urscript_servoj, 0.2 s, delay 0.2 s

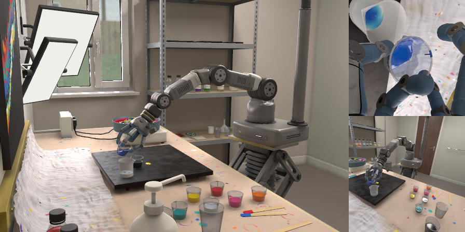R joints 8 69 49 -1 21 37, 691 -95 148, 66 -10 -75, 51 -67 54, 43, tips 0 -28 123, 50 0 123, 0 29 125, 17 0 79. Torso joints 236. Camera 1274 1050 487, -57 -80 -17, -81 58 0
servoj([0.1392, 1.1975, 0.8538, -0.0170, 0.3593, 0.6468])
rq_move(167)
set_thumb([0.000, -0.028, 0.123])
set_index([0.050, 0.000, 0.123])
set_middle([0.000, 0.029, 0.125])
set_ring([0.017, 0.000, 0.079])
set_torso([0.236])

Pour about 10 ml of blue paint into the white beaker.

servoj([0.1405, 1.1665, 0.9200, -0.0045, 0.3236, 0.9157])
rq_move(197)
set_thumb([0.000, -0.023, 0.121])
set_middle([0.000, 0.024, 0.124])
set_ring([0.017, 0.000, 0.080])
